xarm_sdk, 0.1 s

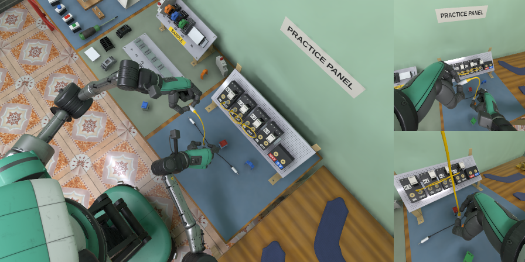R 575 -23 131, 49 38 -78, 62 -78 1, 11, tips 17 29 106, 17 65 108, 7 43 74, -10 40 66, -21 39 60. L 577 49 329, -1 -57 -82, -100 2 0, 0, tips 18 -36 106, 19 -57 107, 6 -45 63, -10 -43 56, -22 -41 51. Base. Camera 382 -212 1125, 19 23 -95, 77 -64 0
right.set_servo_cartesian([574.6, -23.0, 130.6, 179.4, -38.3, 39.0])
right.set_gripper_position(93)
right.move_thumb(17.4, 28.7, 106.0)
right.move_index(17.4, 65.2, 107.7)
right.move_middle(6.5, 43.2, 74.1)
right.move_ring(-9.5, 39.9, 65.8)
right.move_little(-21.2, 38.8, 59.8)
left.set_servo_cartesian([577.1, 48.6, 328.7, 179.8, -34.7, -90.9])
left.set_gripper_position(0)
left.move_thumb(17.6, -36.2, 105.9)
left.move_index(18.9, -56.6, 107.3)
left.move_middle(6.2, -44.6, 62.8)
left.move_ring(-10.0, -43.2, 55.6)
left.move_little(-21.8, -41.4, 51.1)
base.move(0.0, 0.0, 0.0)

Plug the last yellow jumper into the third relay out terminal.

right.set_servo_cartesian([574.3, -22.6, 129.6, 179.5, -38.3, 39.0])
right.set_gripper_position(31)
right.move_thumb(17.4, 33.6, 106.0)
right.move_index(18.4, 60.3, 107.7)
right.move_middle(5.8, 43.2, 73.4)
right.move_ring(-9.6, 39.8, 65.7)
right.move_little(-20.9, 38.8, 59.8)
left.set_gripper_position(5)
left.move_thumb(18.2, -40.1, 104.0)
left.move_index(19.6, -52.7, 105.3)
left.move_middle(6.2, -44.6, 63.2)
left.move_ring(-10.4, -42.8, 55.6)
left.move_little(-21.1, -40.6, 51.7)
base.move(0.1, 0.0, 0.0)
